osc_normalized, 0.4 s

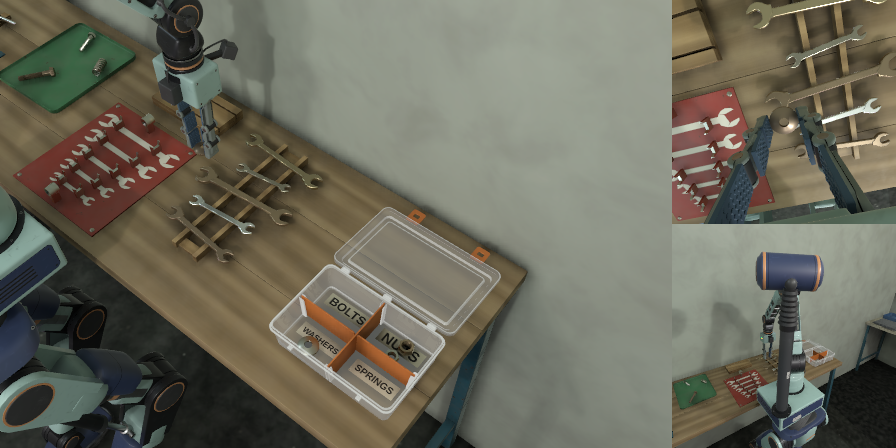R 416 -89 921, 0 0 -100, 2 -100 0, 32. Base. Camera -140 -866 1851, 48 40 -79, 64 -77 0

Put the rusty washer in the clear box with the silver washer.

[-0.209, -0.565, -0.003, 0.000, 0.000, 0.000, 1.00, 0.000, 0.000, 0.000]
